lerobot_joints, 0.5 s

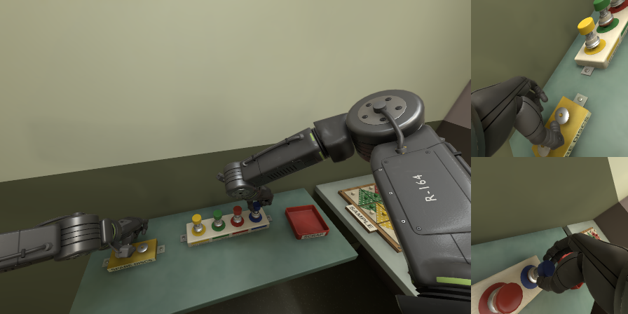R joints 114 27 -134 107 77 -81 141, 517 -199 845, 0 1 -100, 45 -89 -1, 25, tips 13 21 105, 20 59 105, 6 58 105, -8 34 55, -18 32 50. L joints 103 51 -125 118 48 -42 65, 503 160 817, 0 0 -100, -92 40 0, 24, tips 13 -14 91, 13 -65 92, 5 -37 63, -8 -34 56, -18 -32 50. Torso joints 630. Base. Camera 140 -22 1318, 79 -22 -56, -27 -96 0
{"right_j1.pos": 114.1, "right_j2.pos": 27.0, "right_j3.pos": -133.8, "right_j4.pos": 106.6, "right_j5.pos": 76.9, "right_j6.pos": -80.6, "right_j7.pos": 140.9, "right_grip.pos": 31, "right_thumb_x.pos": 12.8, "right_thumb_y.pos": 20.5, "right_thumb_z.pos": 104.6, "right_index_x.pos": 20.3, "right_index_y.pos": 58.9, "right_index_z.pos": 105.1, "right_middle_x.pos": 5.6, "right_middle_y.pos": 58.0, "right_middle_z.pos": 105.4, "right_ring_x.pos": -8.1, "right_ring_y.pos": 33.8, "right_ring_z.pos": 55.1, "right_little_x.pos": -18.0, "right_little_y.pos": 32.3, "right_little_z.pos": 49.9, "left_j1.pos": 103.5, "left_j2.pos": 51.2, "left_j3.pos": -125.1, "left_j4.pos": 118.0, "left_j5.pos": 48.5, "left_j6.pos": -41.6, "left_j7.pos": 65.2, "left_grip.pos": 29, "left_thumb_x.pos": 13.1, "left_thumb_y.pos": -14.5, "left_thumb_z.pos": 90.9, "left_index_x.pos": 13.4, "left_index_y.pos": -64.5, "left_index_z.pos": 91.7, "left_middle_x.pos": 5.1, "left_middle_y.pos": -36.6, "left_middle_z.pos": 62.8, "left_ring_x.pos": -8.5, "left_ring_y.pos": -33.7, "left_ring_z.pos": 55.9, "left_little_x.pos": -18.1, "left_little_y.pos": -32.4, "left_little_z.pos": 50.3, "t1.pos": 629.7, "forward.pos": 0.0, "left.pos": 0.0, "turn_left.pos": 0.0}

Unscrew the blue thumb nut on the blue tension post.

{"right_j1.pos": 115.8, "right_j2.pos": 22.0, "right_j3.pos": -136.9, "right_j4.pos": 102.4, "right_j5.pos": 85.1, "right_j6.pos": -81.0, "right_j7.pos": 146.2, "right_grip.pos": 10, "right_thumb_x.pos": 13.0, "right_thumb_y.pos": 27.5, "right_thumb_z.pos": 103.4, "right_index_x.pos": 19.6, "right_index_y.pos": 53.8, "right_index_z.pos": 104.7, "right_middle_x.pos": 5.6, "right_middle_y.pos": 55.3, "right_middle_z.pos": 104.5, "right_ring_x.pos": -8.1, "right_ring_y.pos": 33.9, "right_ring_z.pos": 55.1, "right_little_x.pos": -17.8, "right_little_y.pos": 32.3, "right_little_z.pos": 50.0, "left_j1.pos": 103.5, "left_j2.pos": 51.2, "left_j3.pos": -125.1, "left_j4.pos": 118.0, "left_j5.pos": 48.5, "left_j6.pos": -41.6, "left_j7.pos": 65.2, "left_grip.pos": 29, "left_thumb_x.pos": 13.0, "left_thumb_y.pos": -15.0, "left_thumb_z.pos": 90.3, "left_index_x.pos": 12.7, "left_index_y.pos": -64.0, "left_index_z.pos": 91.8, "left_middle_x.pos": 5.1, "left_middle_y.pos": -36.6, "left_middle_z.pos": 62.9, "left_ring_x.pos": -8.5, "left_ring_y.pos": -33.7, "left_ring_z.pos": 56.0, "left_little_x.pos": -17.9, "left_little_y.pos": -32.3, "left_little_z.pos": 50.2, "t1.pos": 629.8, "forward.pos": 0.0, "left.pos": 0.0, "turn_left.pos": 0.0}
